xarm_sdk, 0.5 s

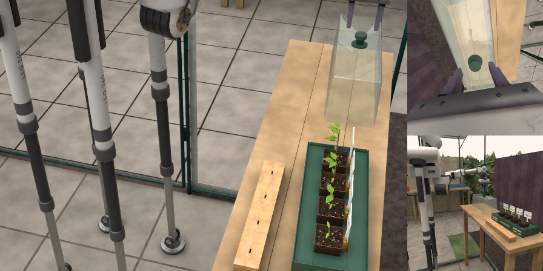R 673 287 206, 0 0 -100, -98 -22 0, 60. Base. Camera 891 -1147 958, -33 70 -63, 90 43 0
arm.set_servo_cartesian([672.8, 287.2, 206.3, 180.0, 0.2, -77.5])
arm.set_gripper_position(461)
base.move(0.0, 0.0, 0.0)

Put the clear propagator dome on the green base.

arm.set_servo_cartesian([671.6, 291.2, 206.0, 180.0, 0.3, -77.4])
base.move(-0.1, -0.2, 0.0)
